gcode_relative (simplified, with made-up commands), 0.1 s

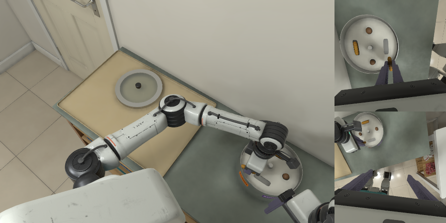R 416 -145 1155, 0 0 -100, 0 -100 0, 128. L 533 70 922, -1 1 -100, -86 -51 1, 13. Base. Camera 155 -80 1808, 22 48 -85, 89 -46 -3

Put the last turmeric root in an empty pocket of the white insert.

T2 G91 G1 X9.8 Y-11.6 Z-0.7 A0.4 B0.0 C-1.0 S0.3
